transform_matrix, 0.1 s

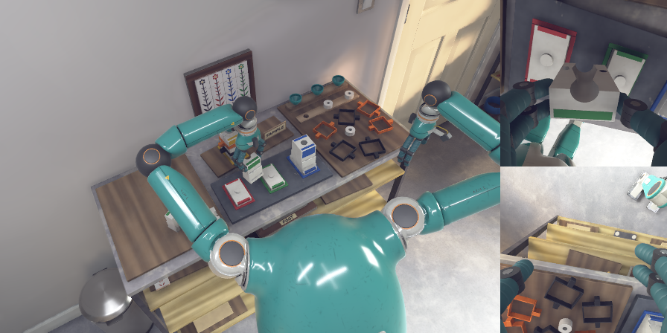R 342 -407 182, 1 0 -100, -53 85 -1, 99, tips 0 -59 145, 12 57 147, -12 57 147. L 457 110 156, 0 0 -100, 50 -87 -1, 52, tips 0 35 145, 12 -34 146, -12 -35 147. Base. Camera -364 192 1117, 64 -6 -77, -19 -98 -8
right matrix: -0.846 -0.533 0.007 0.342 -0.533 0.846 -0.003 -0.407 -0.004 -0.007 -1.000 0.182; gripper: 0.099; thumb: 0.000 -0.059 0.145; index: 0.012 0.057 0.147; middle: -0.012 0.057 0.147
left matrix: 0.868 0.497 -0.004 0.457 0.497 -0.868 0.004 0.110 -0.001 -0.006 -1.000 0.156; gripper: 0.052; thumb: 0.000 0.035 0.145; index: 0.012 -0.034 0.146; middle: -0.012 -0.035 0.147
base: 0.000 0.000 0.000

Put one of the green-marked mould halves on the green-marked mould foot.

right matrix: -0.846 -0.533 0.007 0.342 -0.533 0.846 -0.003 -0.407 -0.004 -0.006 -1.000 0.182
left matrix: 0.936 0.353 -0.003 0.456 0.353 -0.936 -0.005 0.069 -0.005 0.003 -1.000 0.152; gripper: 0.038; thumb: 0.000 0.003 0.134; index: 0.012 -0.009 0.140; middle: -0.012 -0.009 0.140
